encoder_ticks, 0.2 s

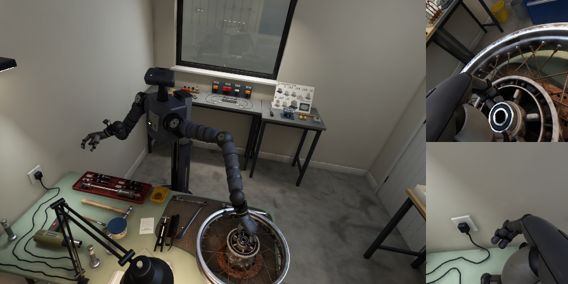R joints 26 17 -43 133 -22 -102 115, 518 -100 255, 71 41 -57, 50 -87 0, 47, tips 15 16 124, 24 77 125, 6 78 125, -10 40 66, -21 39 60. L joints 49 111 -98 62 92 -32 61, 124 890 150, 3 -1 -100, 9 -100 1, 40, tips 15 -18 124, 24 -73 125, 6 -73 125, -10 -43 56, -22 -42 51. Torso joints 693. Base. Camera 786 1260 1157, -59 -60 -54, -75 65 11
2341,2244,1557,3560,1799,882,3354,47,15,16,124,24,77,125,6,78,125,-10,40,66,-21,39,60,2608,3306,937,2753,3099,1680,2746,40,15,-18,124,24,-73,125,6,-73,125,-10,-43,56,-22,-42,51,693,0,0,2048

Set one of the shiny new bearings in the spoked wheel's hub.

2342,2243,1556,3559,1798,882,3354,47,15,16,124,24,77,125,6,78,125,-10,40,66,-21,39,60,2609,3304,932,2752,3101,1683,2746,25,16,-35,121,22,-64,123,6,-67,123,-11,-42,56,-21,-42,51,693,0,0,2048
